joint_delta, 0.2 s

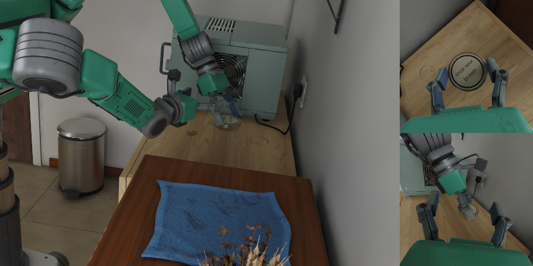R joints 106 1 53 92 129 -38 -17, 542 201 189, 39 92 0, 92 -39 0, 98. L joints 140 -6 -9 110 104 -23 62, 600 268 116, 56 -21 -80, -35 -94 0, 76. Torso joints 248. Camera 779 -889 592, -20 89 -41, 96 26 10

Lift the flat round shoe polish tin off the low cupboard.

R496493502487499505503500 L569507502520365506627479
